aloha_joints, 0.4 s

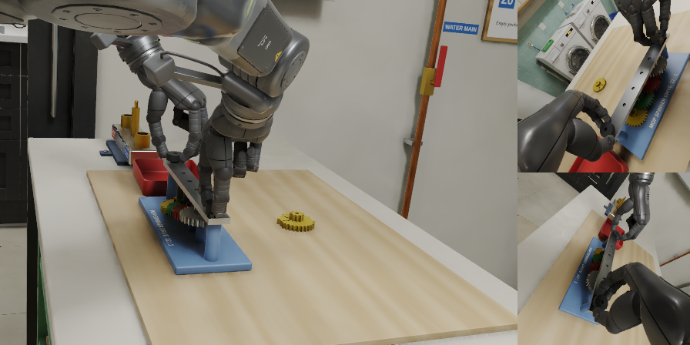R joints 108 47 -115 105 121 -44 -41, 437 -122 99, 0 -1 -100, 14 99 -1, 18, tips 15 31 124, 24 63 125, 5 64 125, -10 41 58, -21 40 53. L joints 119 41 -127 122 61 -41 65, 440 103 99, 0 0 -100, -85 53 0, 18, tips 15 -30 124, 23 -64 125, 6 -63 125, -9 -41 58, -21 -40 53. Torso joints 299. Base. Camera 194 -827 355, 37 89 -28, 93 -36 10
[2.076, 0.711, -2.219, 2.127, 1.066, -0.713, 1.126, 0.19, 0.015, -0.030, 0.124, 0.023, -0.064, 0.125, 0.006, -0.063, 0.125, -0.009, -0.041, 0.058, -0.021, -0.040, 0.053, 1.880, 0.827, -2.009, 1.832, 2.105, -0.760, -0.712, 0.18, 0.015, 0.031, 0.124, 0.024, 0.063, 0.125, 0.005, 0.064, 0.125, -0.010, 0.041, 0.058, -0.021, 0.040, 0.053, 0.299, 0.000, 0.000, 0.000]

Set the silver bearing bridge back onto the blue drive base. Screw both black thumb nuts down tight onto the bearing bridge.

[2.066, 0.749, -2.236, 1.986, 1.668, -0.498, 0.134, 0.04, 0.016, -0.047, 0.118, 0.022, -0.053, 0.122, 0.006, -0.054, 0.122, -0.010, -0.042, 0.057, -0.021, -0.040, 0.052, 2.125, 0.780, -2.313, 2.019, 1.650, -0.465, 0.171, 0.03, 0.017, 0.049, 0.117, 0.022, 0.055, 0.122, 0.006, 0.054, 0.121, -0.010, 0.041, 0.057, -0.021, 0.041, 0.052, 0.299, 0.000, 0.000, 0.000]
